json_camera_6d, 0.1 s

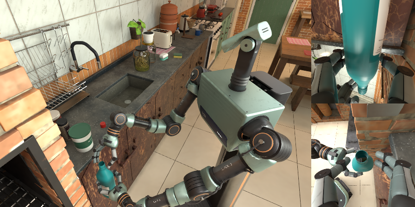R -262 294 931, -32 95 -3, -88 -29 36, 59, tips 0 -40 145, 12 37 147, -12 36 147. L -260 390 988, -68 -39 62, -73 39 -56, 66, tips 0 45 145, 12 -38 147, -12 -37 147. Camera 1025, 1 -79 -61
{"right": {"position": [-0.262, 0.294, 0.931], "rotation": [-0.335, -0.146, -0.931, -0.885, -0.291, 0.364], "gripper": 0.059, "thumb": [0.000, -0.040, 0.145], "index": [0.012, 0.037, 0.147], "middle": [-0.012, 0.036, 0.147]}, "left": {"position": [-0.260, 0.390, 0.988], "rotation": [0.022, 0.833, 0.553, -0.731, 0.391, -0.560], "gripper": 0.066, "thumb": [0.000, 0.045, 0.145], "index": [0.012, -0.038, 0.147], "middle": [-0.012, -0.037, 0.147]}}

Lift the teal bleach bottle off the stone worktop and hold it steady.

{"right": {"position": [-0.261, 0.294, 0.931], "rotation": [-0.336, -0.145, -0.931, -0.885, -0.291, 0.365], "gripper": 0.068, "thumb": [0.000, -0.043, 0.145], "index": [0.012, 0.041, 0.147], "middle": [-0.012, 0.042, 0.147]}, "left": {"position": [-0.260, 0.389, 0.987], "rotation": [0.020, 0.833, 0.553, -0.731, 0.389, -0.561], "gripper": 0.051, "thumb": [0.000, 0.019, 0.141], "index": [0.012, -0.019, 0.144], "middle": [-0.012, -0.018, 0.144]}}
